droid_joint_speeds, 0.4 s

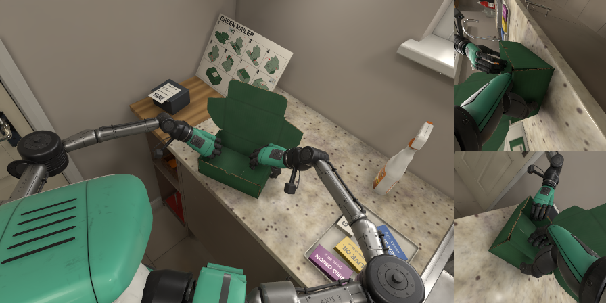R joints 120 75 -115 102 126 -49 -63, 519 -269 980, 25 5 -97, 30 94 13, 50, tips 15 15 124, 22 81 126, 4 79 125, -13 80 122, -27 82 109. L joints 95 23 -94 77 112 -40 -90, 598 -78 943, 60 -24 -76, 46 89 8, 3, tips 16 -37 124, 22 -57 126, 4 -54 124, -12 -51 121, -27 -52 109. Torso joints 236. Base. Camera -49 -207 1708, 65 7 -76, 17 -98 5

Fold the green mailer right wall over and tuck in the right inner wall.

[0.10, -0.13, -0.11, 0.08, -0.47, -0.03, 0.28, 0.49, 0.000, 0.000, 0.000, -0.002, -0.003, -0.001, 0.000, 0.000, 0.000, 0.000, 0.000, 0.000, 0.000, 0.000, 0.000, 0.00, 0.00, 0.00, 0.00, 0.00, 0.00, 0.00, 1.00, 0.000, 0.000, 0.000, 0.001, -0.003, 0.001, 0.000, 0.003, 0.000, 0.000, -0.003, 0.002, 0.000, 0.000, 0.000, 0.001, 0.000, 0.000, 0.000]
